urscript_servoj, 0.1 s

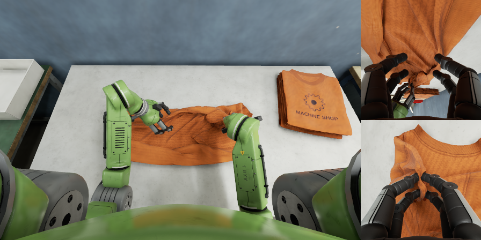R joints -5 -54 55 109 137 100 -47, 402 -222 66, 47 -17 -87, -85 -37 -38, 0, tips 19 -8 148, 18 7 148, -18 8 148, -18 -6 148. L joints -4 -25 45 105 150 145 -30, 402 61 101, 12 -46 -88, 98 18 5, 50, tips 19 33 147, 18 -33 146, -18 -33 147, -18 33 147. Torso joints 692. Base. Head 0 63. Camera 94 0 718, 45 0 -89, 0 -100 0
servoj([-0.0908, -0.9372, 0.9682, 1.8974, 2.3874, 1.7462, -0.8141]) # right
rq_move(255) # right
set_thumb([0.019, -0.008, 0.148]) # right
set_index([0.018, 0.007, 0.148]) # right
set_middle([-0.018, 0.008, 0.148]) # right
set_ring([-0.018, -0.006, 0.148]) # right
servoj([-0.0756, -0.4432, 0.7902, 1.8246, 2.6261, 2.5381, -0.5309]) # left
rq_move(155) # left
set_thumb([0.019, 0.033, 0.147]) # left
set_index([0.018, -0.033, 0.146]) # left
set_middle([-0.018, -0.033, 0.147]) # left
set_ring([-0.018, 0.033, 0.147]) # left
set_torso([0.692])
set_base([0.000, 0.000, 0.0000])
set_head([-0.0007, 1.1007])

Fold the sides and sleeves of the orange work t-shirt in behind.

servoj([-0.0823, -0.9293, 0.9895, 1.8844, 2.3840, 1.7785, -0.8346]) # right
set_thumb([0.018, 0.029, 0.123]) # right
set_index([0.018, -0.042, 0.109]) # right
set_middle([-0.018, -0.038, 0.110]) # right
set_ring([-0.018, 0.040, 0.110]) # right
set_index([0.018, -0.033, 0.147]) # left
set_base([0.000, 0.000, -0.0001])
